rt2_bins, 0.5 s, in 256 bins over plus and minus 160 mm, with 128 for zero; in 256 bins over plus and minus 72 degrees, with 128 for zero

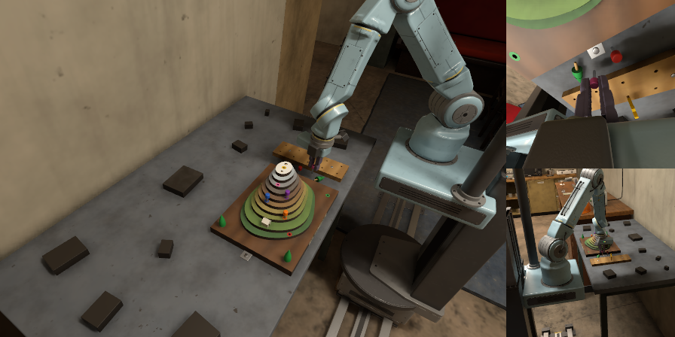R 360 299 850, 1 0 -100, 97 -26 1, 11. Base. Camera 168 1048 1445, 37 -67 -64, -85 -52 5

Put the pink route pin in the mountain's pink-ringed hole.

0 128 128 138 128 128 128 255 128 128 128
